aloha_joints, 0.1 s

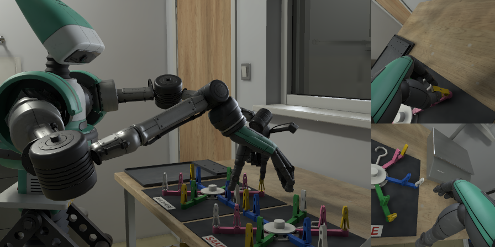R joints 61 65 -45 111 -120 79 -142, 524 -285 186, 0 0 -100, 100 0 0, 96, tips 15 -12 123, 21 106 124, 4 106 125, -13 107 122, -28 104 102. L joints 100 14 -120 51 80 -91 121, 629 231 80, 0 0 -100, -9 -100 0, 3, tips 15 -34 125, 16 -59 126, 7 -45 63, -10 -41 56, -22 -42 51. Torso joints 301. Base. Camera 356 -1199 441, 1 99 -13, 100 -2 -2
[1.753, 0.252, -2.089, 0.889, 1.404, -1.587, 2.108, 0.04, 0.015, -0.034, 0.125, 0.016, -0.059, 0.126, 0.007, -0.045, 0.063, -0.010, -0.041, 0.056, -0.022, -0.042, 0.051, 1.064, 1.136, -0.782, 1.942, -2.102, 1.381, -2.477, 1.00, 0.015, -0.012, 0.123, 0.021, 0.106, 0.124, 0.004, 0.106, 0.125, -0.013, 0.107, 0.122, -0.028, 0.104, 0.102, 0.301, 0.000, 0.000, 0.000]

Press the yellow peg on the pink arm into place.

[1.753, 0.252, -2.089, 0.889, 1.404, -1.587, 2.108, 0.06, 0.015, -0.032, 0.125, 0.015, -0.060, 0.126, 0.007, -0.045, 0.063, -0.010, -0.041, 0.056, -0.021, -0.041, 0.051, 1.064, 1.136, -0.782, 1.942, -2.102, 1.381, -2.477, 1.00, 0.015, -0.012, 0.123, 0.021, 0.106, 0.124, 0.004, 0.106, 0.125, -0.013, 0.107, 0.122, -0.028, 0.104, 0.102, 0.301, 0.000, 0.000, 0.000]
